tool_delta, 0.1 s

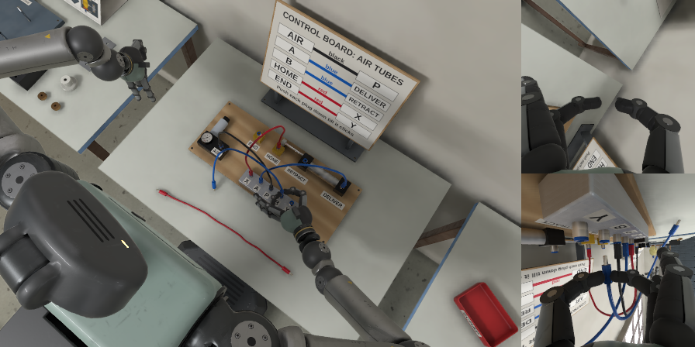R 49 1082 285, -37 36 86, -92 0 -40, 6, tips 0 -14 129, 23 77 146, 0 10 131, -23 77 145. L -357 938 641, 7 82 57, 4 -57 82, 18, tips 0 19 129, 23 -100 131, 0 -16 130, -23 -102 129. Base. Camera 1182, -1 95 30, 100 1 0

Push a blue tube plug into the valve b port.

R502500501499499502494t500507495i500500500m500489494r500500500 L500500500500500500501t500500499i500497497m500499500r500500500 B500500500
